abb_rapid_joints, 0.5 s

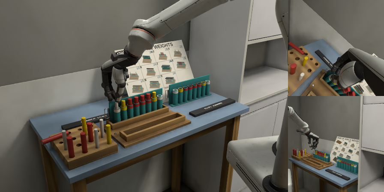R joints -57 17 103 -41 31 40, 449 531 949, 4 2 -100, 82 57 4, 8, tips 22 51 176, 34 79 178, 9 81 178, -14 60 79, -31 60 72. Torso joints 463. Base. Camera -548 593 1357, 91 -16 -38, -18 -98 -1
MoveAbsJ [-56.9,17.2,103.2,-41.3,30.6,40.3], vmax, fine, tool0;
g_MoveTo 8.2;
Set_thumb [21.6,50.9,176.3];
Set_index [34.5,79.3,178.4];
Set_middle [9.3,81.3,178.0];
Set_ring [-13.9,59.8,79.4];
Set_little [-31.4,59.8,72.1];
Set_torso [463.0];
Set_base [0.0,0.0,0.0];

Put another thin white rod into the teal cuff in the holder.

MoveAbsJ [-66.8,18.4,102.4,-44.8,34.6,46.1], vmax, fine, tool0;
g_MoveTo 17.3;
Set_thumb [21.7,46.9,176.3];
Set_index [34.0,85.8,178.4];
Set_middle [9.2,86.0,178.0];
Set_ring [-13.8,57.5,89.9];
Set_little [-30.7,56.7,80.9];
Set_base [-0.1,-0.1,0.0];
